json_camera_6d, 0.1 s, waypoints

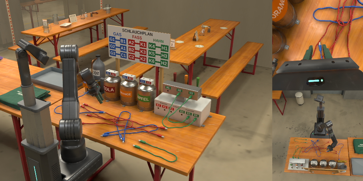R -250 72 2161, 42 82 37, -5 43 -90, 34. Base. Camera 1099, -1 -90 -43
{"arm": {"position": [-0.250, 0.072, 2.161], "rotation": [0.904, -0.364, -0.224, -0.048, 0.434, -0.900], "gripper": 0.034}, "base": [0.000, 0.000, 0.000]}

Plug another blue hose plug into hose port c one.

{"arm": {"position": [-0.247, 0.082, 2.161], "rotation": [0.902, -0.359, -0.241, -0.068, 0.433, -0.899], "gripper": 0.034}, "base": [0.000, 0.000, -0.001]}
